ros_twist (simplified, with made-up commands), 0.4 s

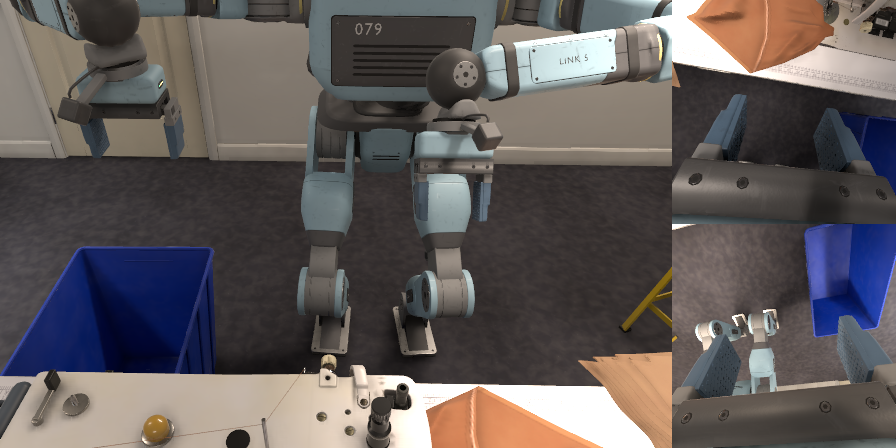R 586 -397 1121, 0 0 -100, 0 -100 0, 94. L 642 28 1056, 52 0 -86, 0 -100 0, 66. Camera 1215 -119 1467, -80 -1 -60, -2 100 0

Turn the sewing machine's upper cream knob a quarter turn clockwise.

right_twist: {linear: {x: 0.000, y: 0.000, z: 0.000}, angular: {x: 0.00, y: 0.00, z: 0.00}}
right_gripper: {position: 0.094}
left_twist: {linear: {x: 0.066, y: -0.130, z: -0.075}, angular: {x: 0.01, y: -0.70, z: 0.01}}
left_gripper: {position: 0.048}
